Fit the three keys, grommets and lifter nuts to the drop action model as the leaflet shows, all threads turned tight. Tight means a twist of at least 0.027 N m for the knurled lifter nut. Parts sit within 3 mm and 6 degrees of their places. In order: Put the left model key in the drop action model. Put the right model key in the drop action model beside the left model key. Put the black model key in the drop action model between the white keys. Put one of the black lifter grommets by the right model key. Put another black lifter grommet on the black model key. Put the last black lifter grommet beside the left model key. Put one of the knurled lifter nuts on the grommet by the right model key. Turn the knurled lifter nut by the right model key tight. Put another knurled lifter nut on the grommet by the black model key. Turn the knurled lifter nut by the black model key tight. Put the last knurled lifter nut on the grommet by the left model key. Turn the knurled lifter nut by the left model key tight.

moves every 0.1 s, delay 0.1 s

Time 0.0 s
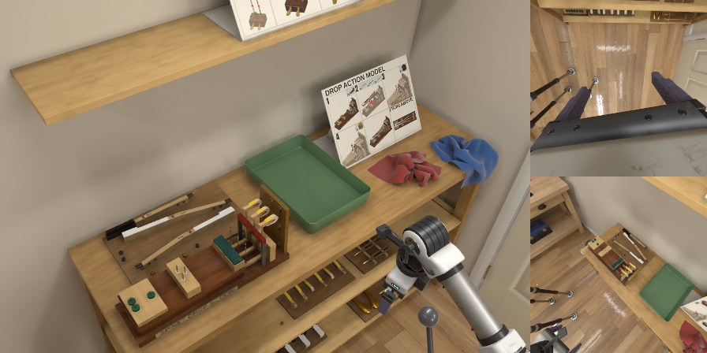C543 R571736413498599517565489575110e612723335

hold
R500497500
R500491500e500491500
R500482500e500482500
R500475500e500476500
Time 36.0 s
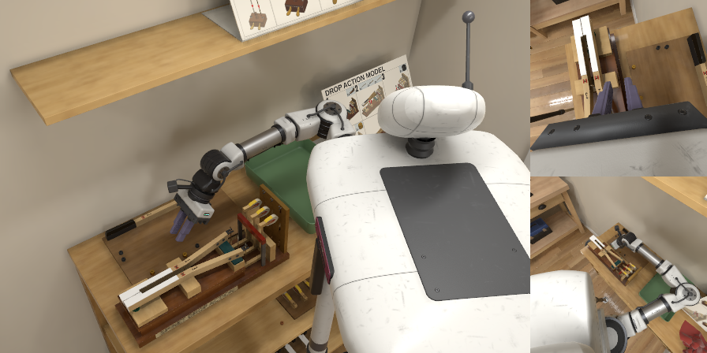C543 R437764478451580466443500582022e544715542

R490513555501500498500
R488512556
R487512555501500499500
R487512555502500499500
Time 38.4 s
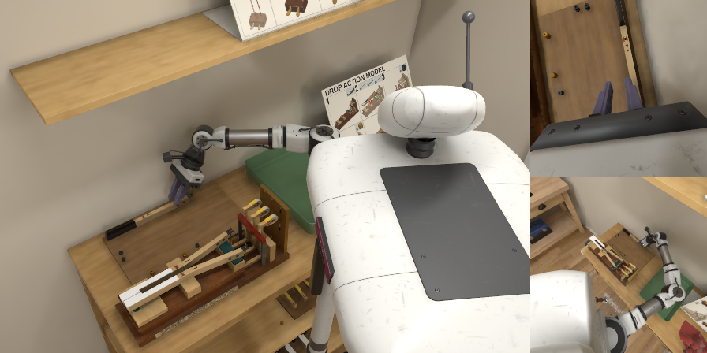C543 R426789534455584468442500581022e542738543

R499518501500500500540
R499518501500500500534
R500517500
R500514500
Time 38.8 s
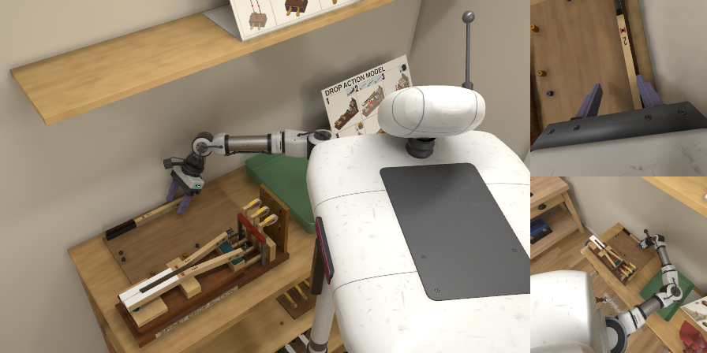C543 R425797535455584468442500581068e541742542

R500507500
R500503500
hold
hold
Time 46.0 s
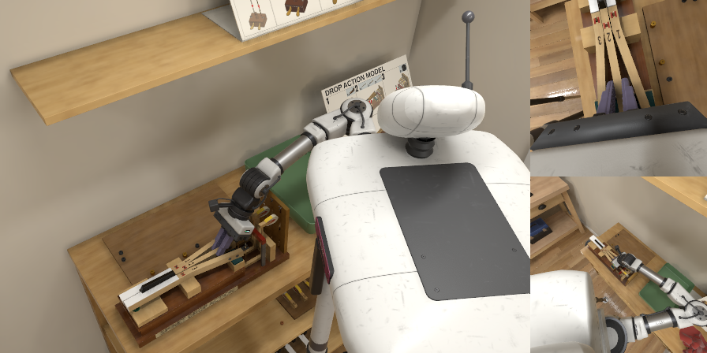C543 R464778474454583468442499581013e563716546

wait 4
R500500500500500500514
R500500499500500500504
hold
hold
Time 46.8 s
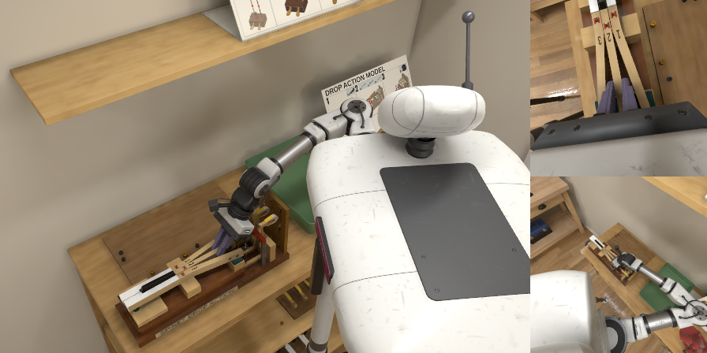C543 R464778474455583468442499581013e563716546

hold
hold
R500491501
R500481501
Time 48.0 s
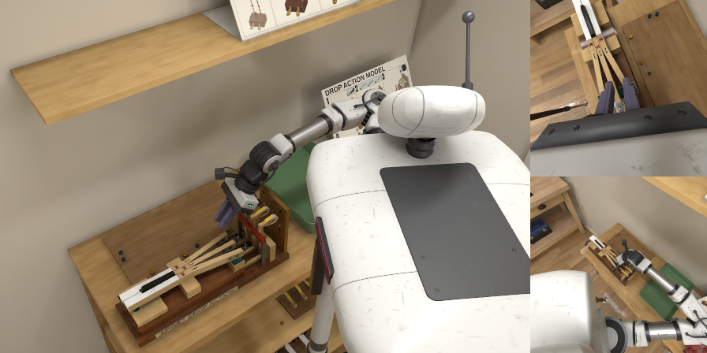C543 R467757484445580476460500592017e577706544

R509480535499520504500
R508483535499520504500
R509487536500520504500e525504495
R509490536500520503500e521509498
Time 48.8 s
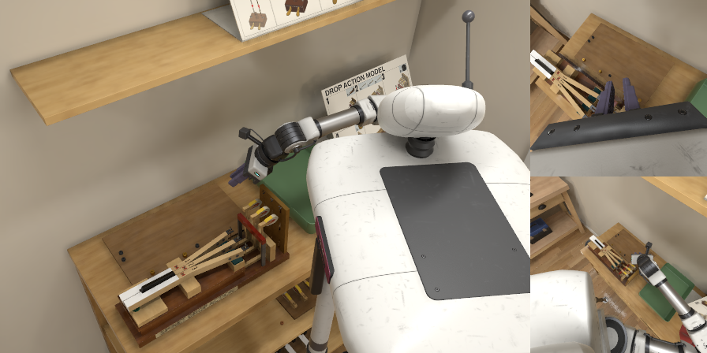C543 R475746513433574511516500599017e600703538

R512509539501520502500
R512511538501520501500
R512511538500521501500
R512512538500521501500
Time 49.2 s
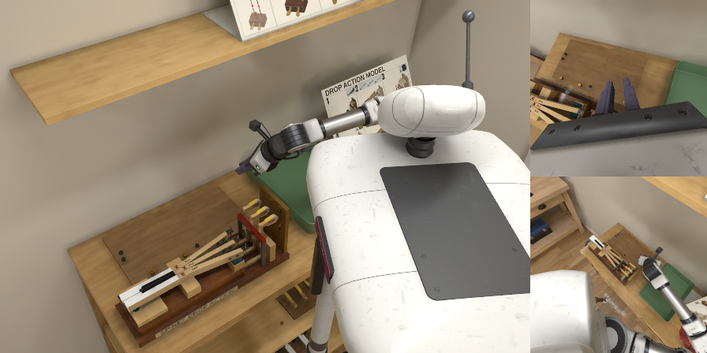C543 R480749529437572530543500590017e604702536

R513514538500520500500
R513515538501520500500e496499501
R513516538501521500500
R513516537500521499500
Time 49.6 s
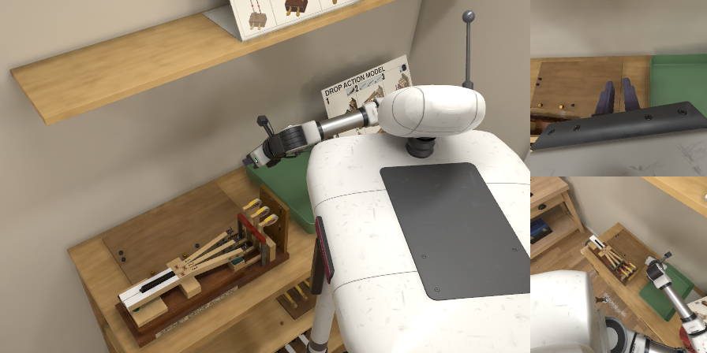C543 R486755545448571547567500574017e604702536

R513517537499520499500
R513518537499520499500
R513518536499520499500
R514518536500521499500
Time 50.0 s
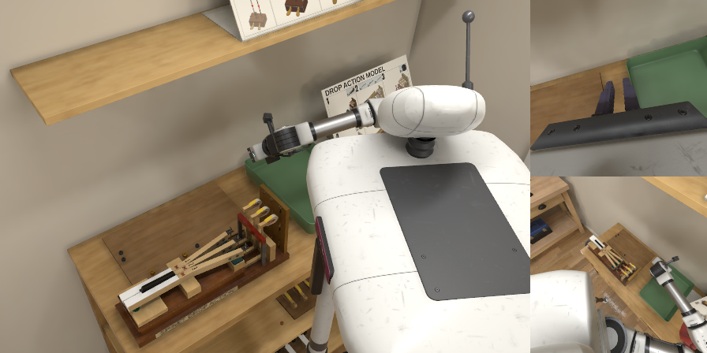C543 R491762561464572559586500551017e601704538

R514518536500521499500e486505506
R514518536499520499500
R512516532499518500500
R510515527499516500500
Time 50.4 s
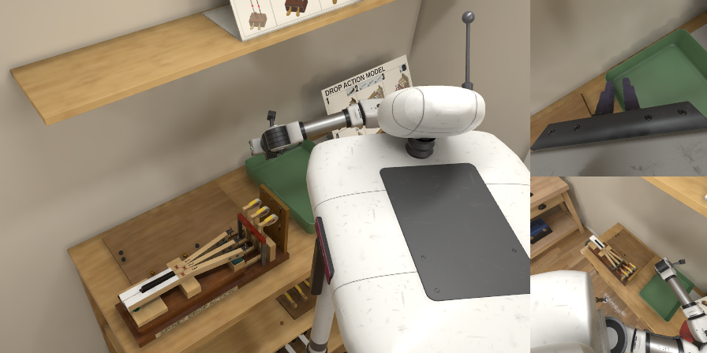C543 R497769576484573566597499524017e595707541

R508511520499512500500
R506507514499508499500
R503503507500504500500
hold
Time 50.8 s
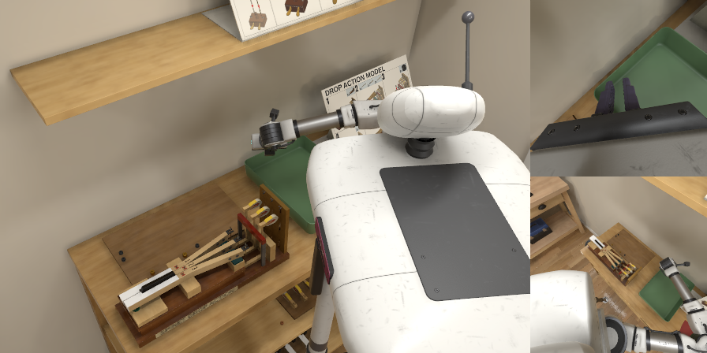C543 R501774585496574567600500506017e592711543

hold
R500500500
hold
B498502502
B495507506
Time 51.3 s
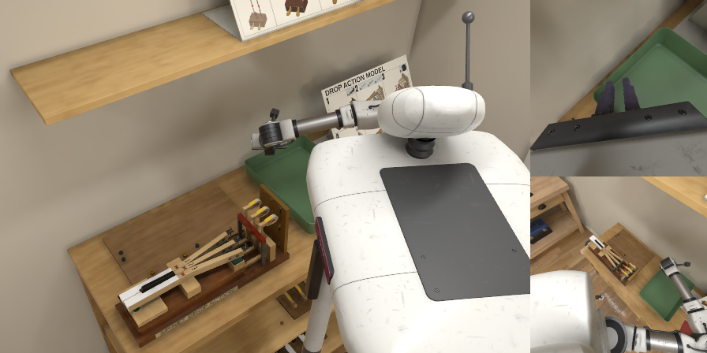C543 R501774585497574567600500505017e591711543

B490512511
B486517515
B482521520
B478526524
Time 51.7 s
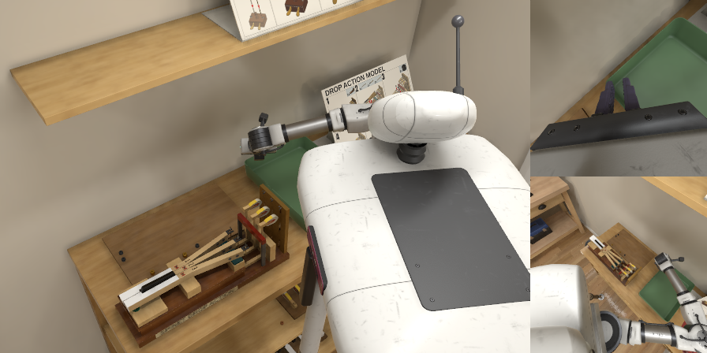C543 R490774578494574567600500509017e584711539

B475530527
B472533530
B469536533
B466538536
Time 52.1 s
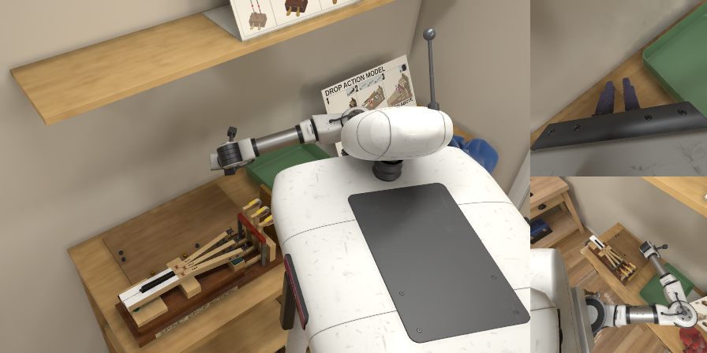C543 R464774558489574566599500517017e562711528

B464541538
B462542540
B462544541
B461544541
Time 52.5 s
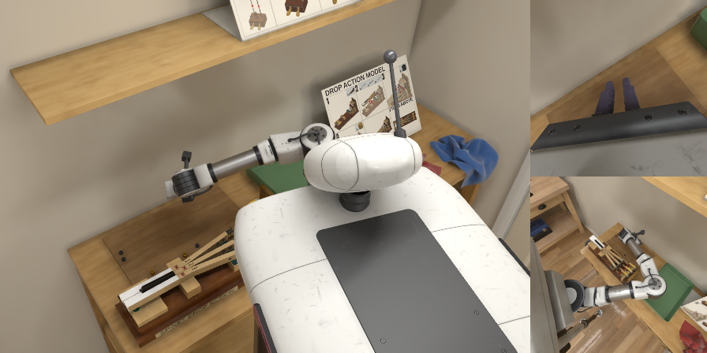C543 R432774528482574565596500527017e533711509

B461544541
B461544541
B463543541
B464541539
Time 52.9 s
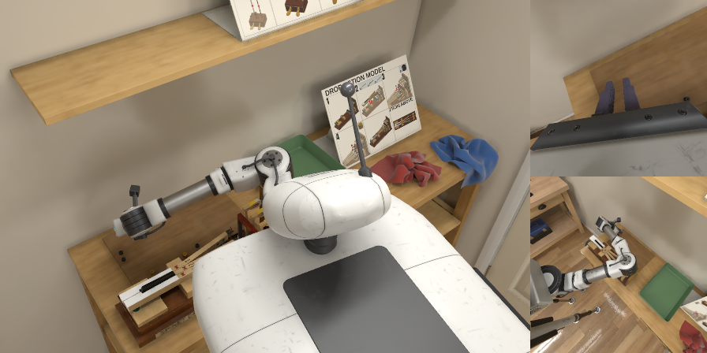C543 R401774492474574562592500539017e504711485

B466539536
B468537534
B471534531
B474530528
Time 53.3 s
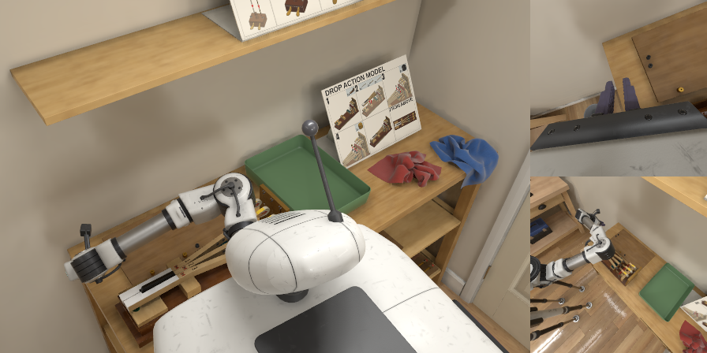C543 R378774457468574559588500548017e480711461

B478526524
B482522521
B485517516
B489513512
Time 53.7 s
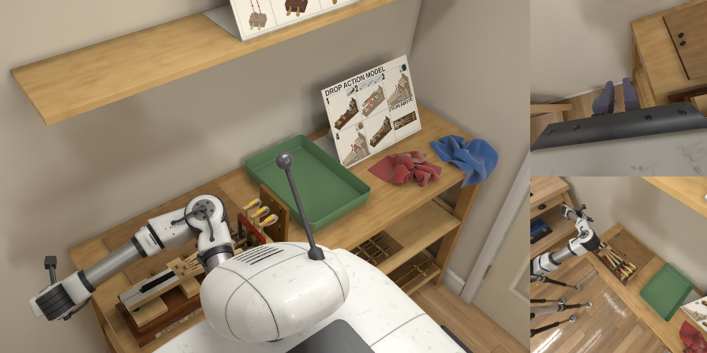C543 R365774434464574557584500554017e466711443

B493508507
hold
hold
hold
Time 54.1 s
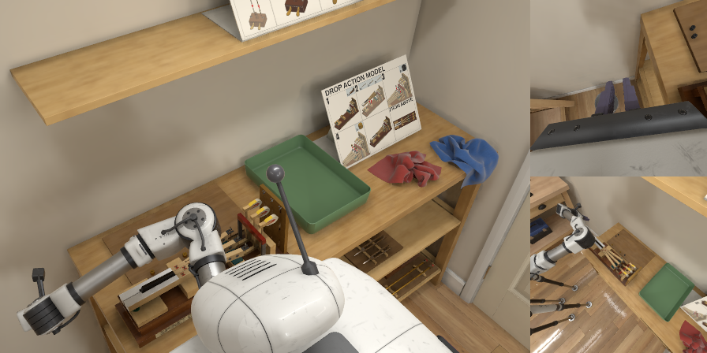C543 R362774427463574556583500555017e461711437

hold
hold
R503501507500503500500
R508501515501507500500
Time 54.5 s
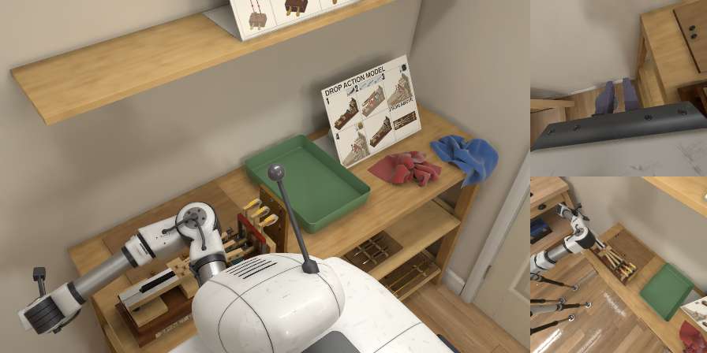C543 R362774428463574556583500555017e462711437

R513502525501512500500
R516503532501515501500
R519504539501518501500
R522505542502519500500
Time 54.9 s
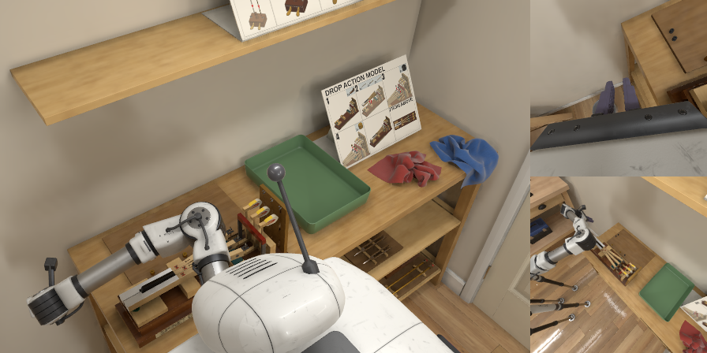C543 R368775439473573563592500539017e464712438

R523505544502520500500
R523506543502520500500
R523507542502521500500
R523509541502521500500
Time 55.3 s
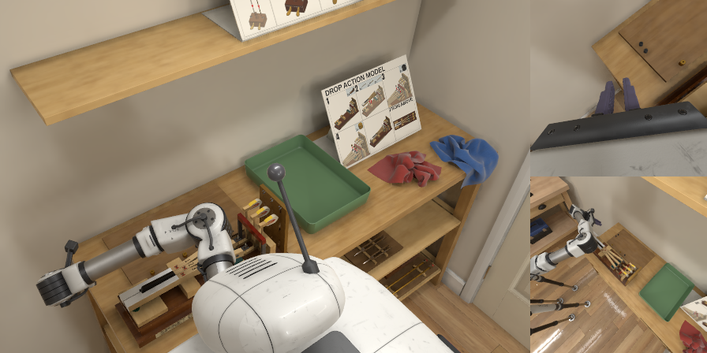C543 R377777457492571570599500512017e467714439

R523513540501520500500
R524517539501520500500
R523519536501519500500
R520520532502517499500
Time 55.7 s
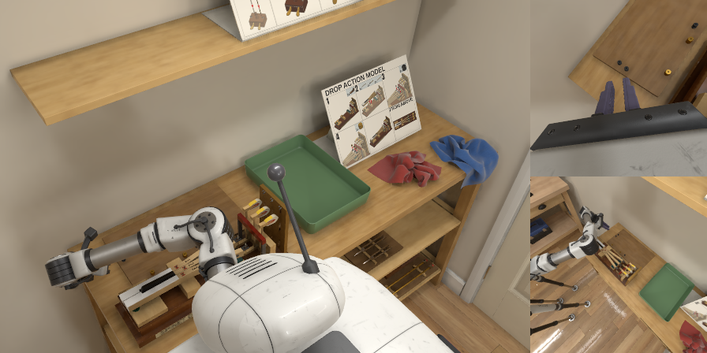C543 R387783473512570570598500482017e468718440

R515518525501512499500
R510517518501508500500
R507515512
R503515508
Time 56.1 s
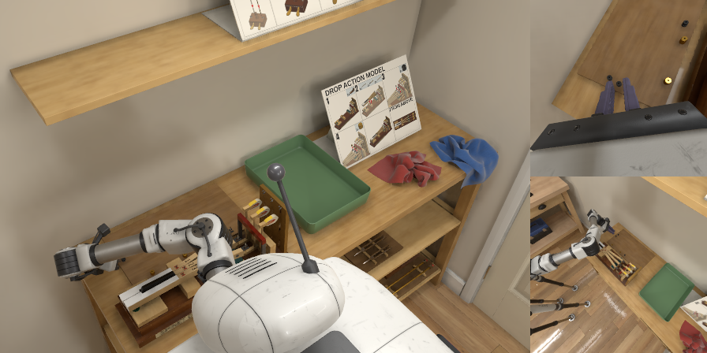C543 R393790483524569568594500467017e466724441

R501510504500500500500
hold
R500500500
hold
hold
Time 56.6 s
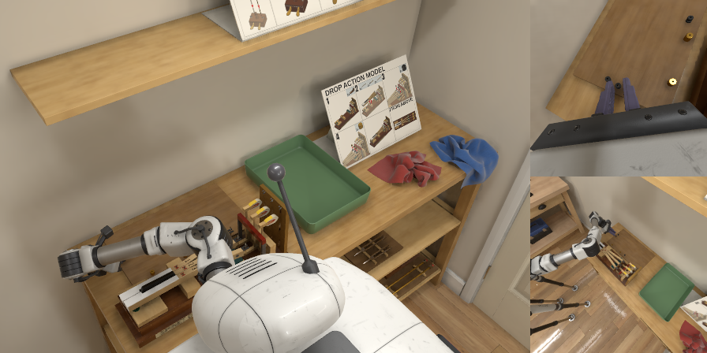C543 R394794485524569568594500466017e466727441

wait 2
R499505501500500500509
R497511503
R498516506
R499516508
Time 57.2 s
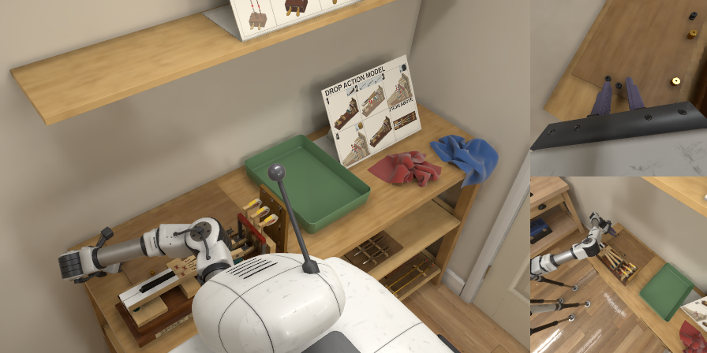C543 R393797485524569568594500466026e465728441

R501513509
R502511507
hold
hold
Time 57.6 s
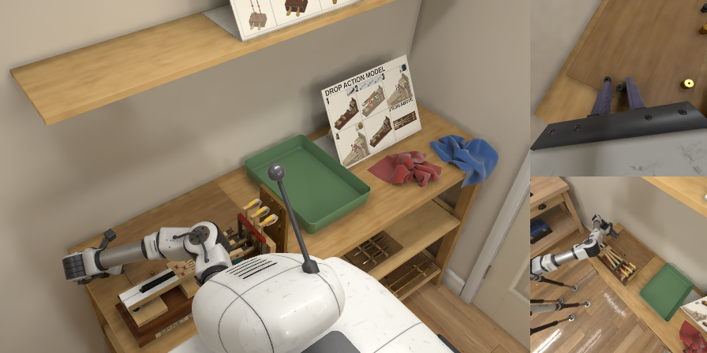C543 R394802489524569568594500466026e465731441

hold
hold
hold
R500500501500500500482
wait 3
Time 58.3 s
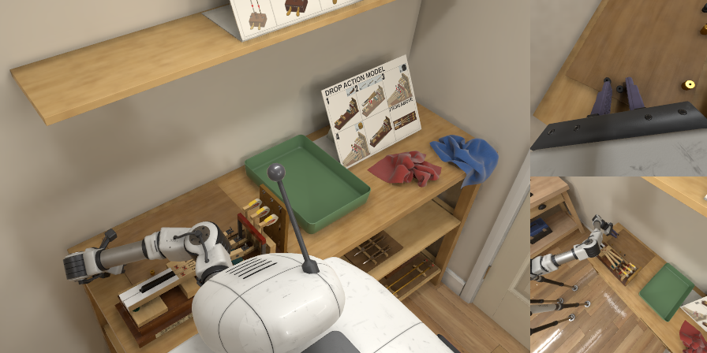C543 R394802489524569568594500466026e465732441

hold
hold
hold
R500500500500500500496
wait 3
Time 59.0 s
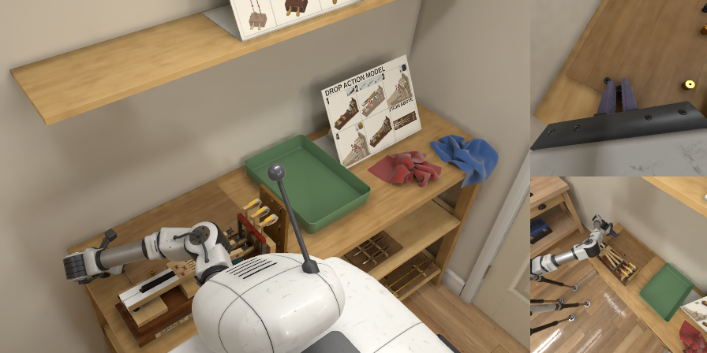C543 R394802489524569568594500466011e465732441

R500491499
R500482499
R501476500
R504476500e504482500
R513475499e514481502
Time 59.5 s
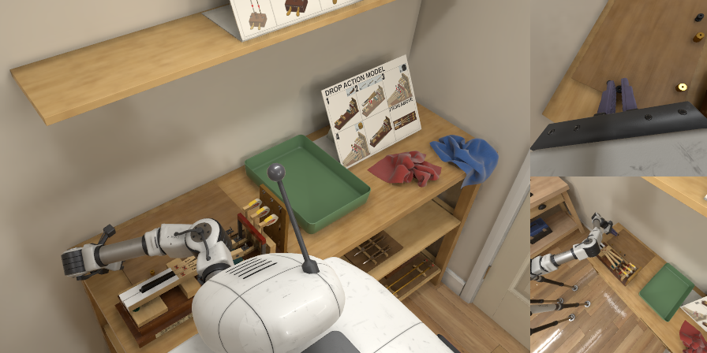C543 R394796489524569568594500466011e466728441

R524474498500501500500e523479503
R536471498501502500500e535476503
R543469497e542476502
R548469497501501499500e547474499
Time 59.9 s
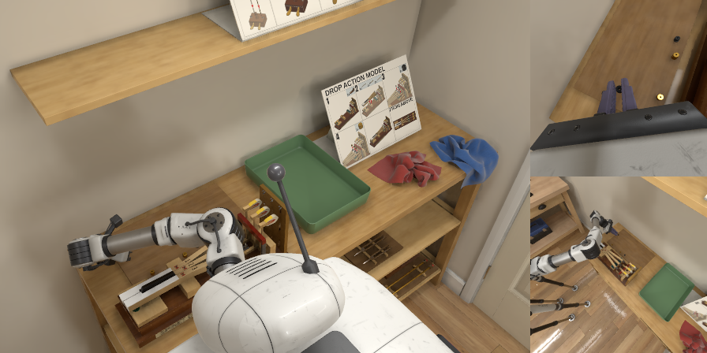C543 R403785488525569568594501466011e475719442

R550469497501502499500
R551471496
R552473496500502500500
R553475496
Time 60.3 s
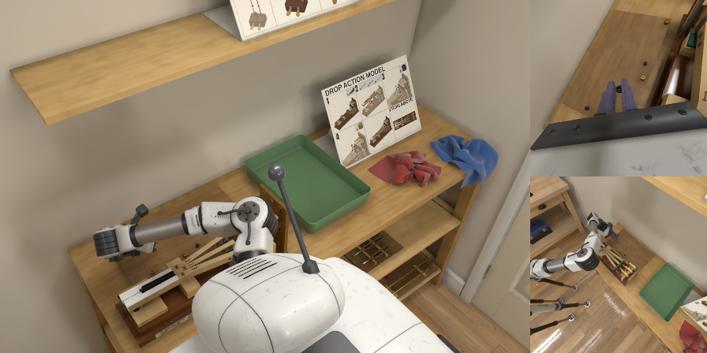C543 R423772486526568569593500464011e495709440

R554478496
R555481496500502499500e553493482
R556484496e555503481
R557489494500502500500e555503476
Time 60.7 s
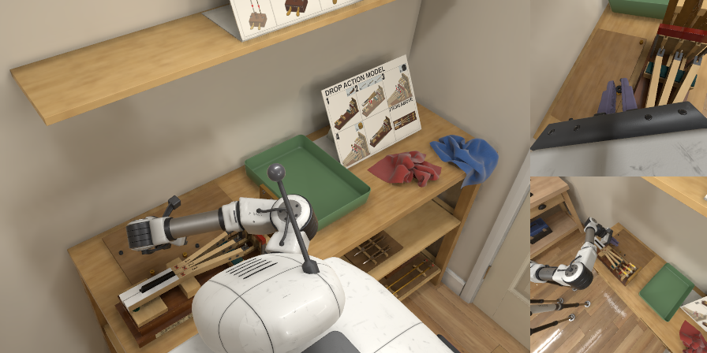C543 R445763484527567569593500463011e517702433

R557493493
R556496492499502500500
R554497492498502500500e547506467
R547499492498502501500e543518471
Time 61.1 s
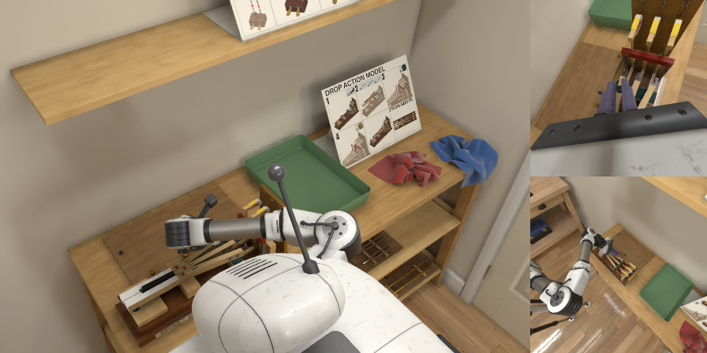C543 R466760481528568568592500461011e538702421

R538502494499502501500e533517476
R523509496
R510515498
R503519500
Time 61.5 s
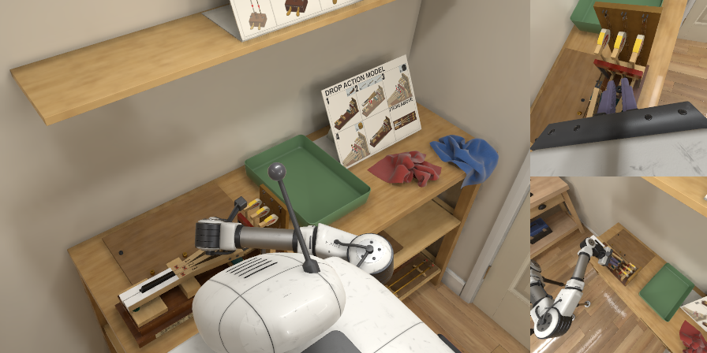C543 R485761478529569566591500459011e552707411

R501518500
R500511499
R499504500
hold
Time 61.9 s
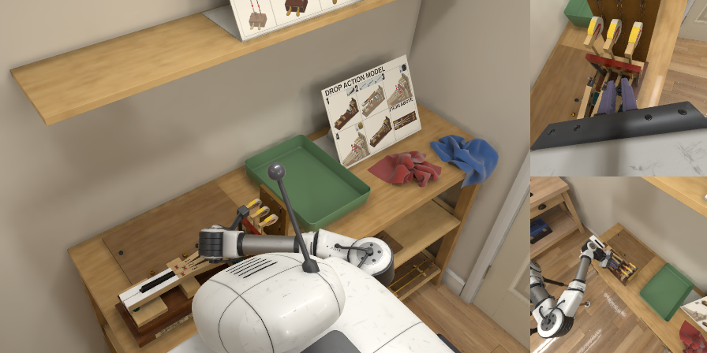C543 R486767478530569566591500459011e553711411

hold
hold
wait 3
R501502501
R502504501
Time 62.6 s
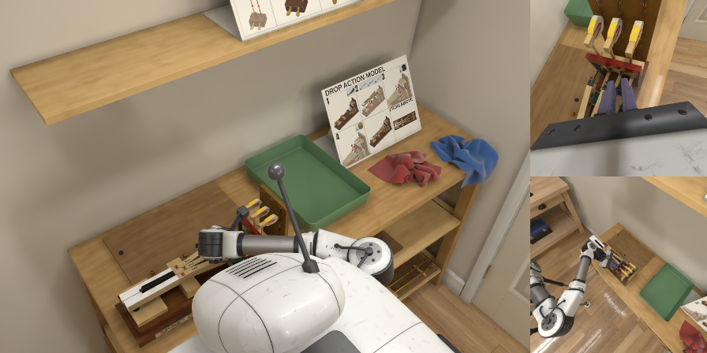C543 R485768478530569566591500459011e553711412

R503505502
R502504502
R501504501
R500505500
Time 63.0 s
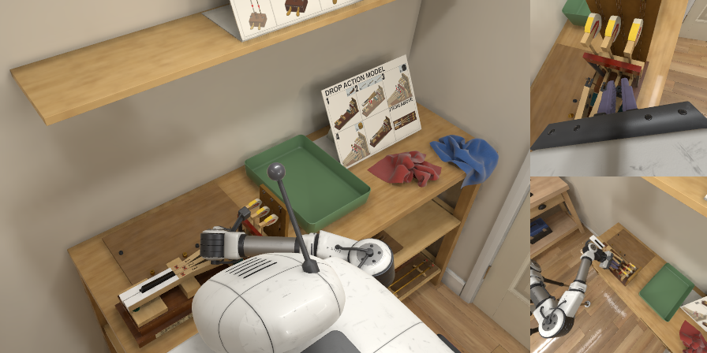C543 R486769479530569566591500459011e553712411

R500505500
R500505500
R500506499499500500500
R500507499
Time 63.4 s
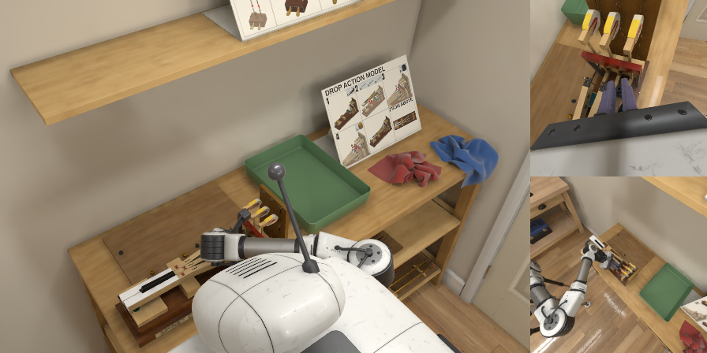C543 R486771479530569566591500459011e553713412

R500506499
R500506499
R499506499
R499505499
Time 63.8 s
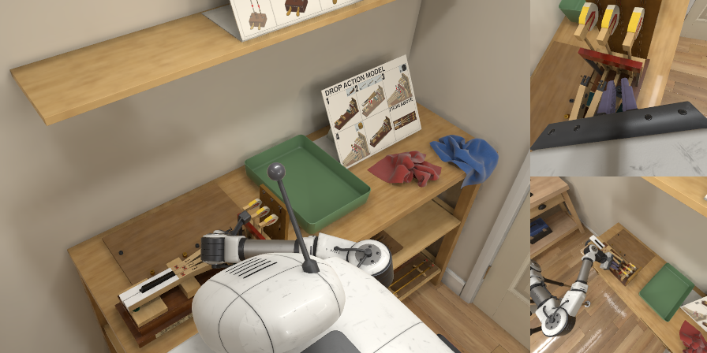C543 R487774479530569566591500459011e553714412

hold
hold
R500501499
hold
R500500500500500500500
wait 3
R500500500500500500514
R500500500500500500511
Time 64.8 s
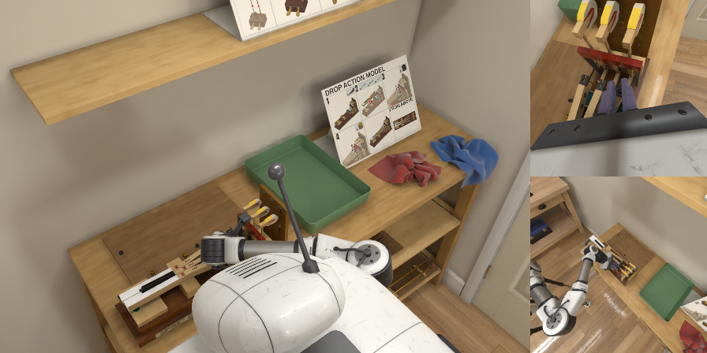C543 R486774479530569566591500459011e553714413

hold
hold
hold
hold
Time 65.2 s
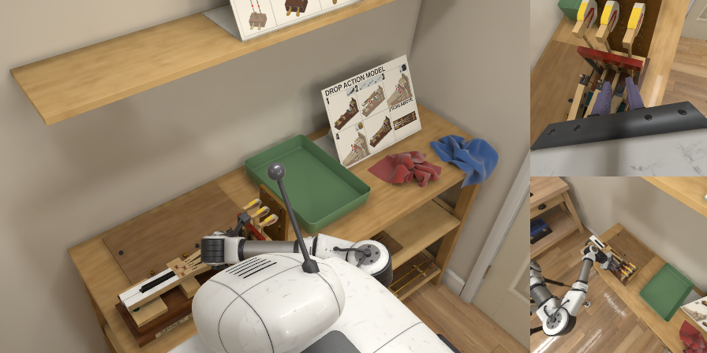C543 R486774479530569566591500459022e553714413

hold
hold
R500492500
R500483500
R499478499
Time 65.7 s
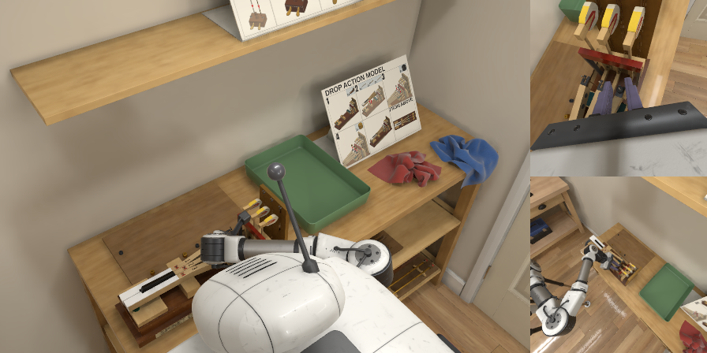C543 R486772479530569566591500459022e553714413

R495478500
R486477501500501500500
R475476502501502499500
R463474503502502499500
